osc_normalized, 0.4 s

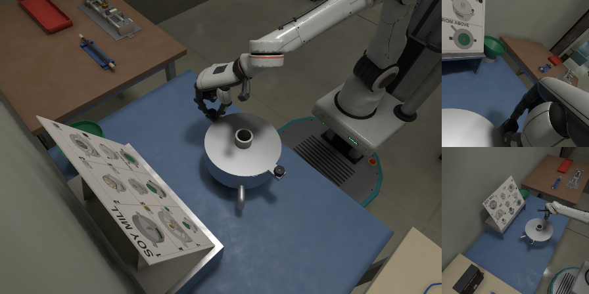R 639 -216 162, 1 0 -100, 50 -87 1, 11, tips 20 43 177, 24 89 178, 9 63 98, -14 58 88, -31 57 79. Base. Camera 1032 284 888, -37 -42 -83, -78 62 4

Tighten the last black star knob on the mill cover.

[0.000, 0.000, 0.000, 0.000, 0.000, 0.000, 0.74, -0.015, -0.137, 0.024, -0.014, 0.131, 0.029, 0.000, 0.000, 0.000, 0.000, 0.000, 0.000, 0.000, 0.000, 0.000, 0.000, 0.000, 0.000]
